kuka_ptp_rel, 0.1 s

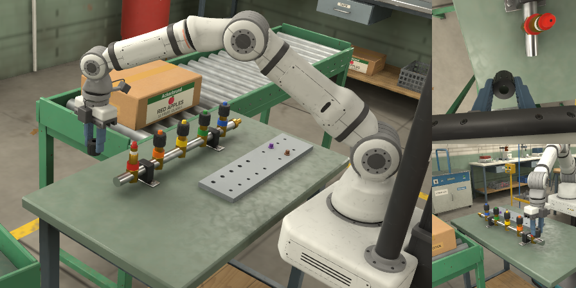R joints -28 52 64 0 63 -62, 670 320 131, 1 0 -100, -100 1 -1, 32. Torso joints 520. Base. Camera -378 1245 866, 52 -73 -45, -77 -63 12

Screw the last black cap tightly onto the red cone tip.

PTP_REL {A1 0.71, A2 -3.42, A3 4.19, A4 -0.19, A5 -0.76, A6 -5.12}
GRIP(20.4)
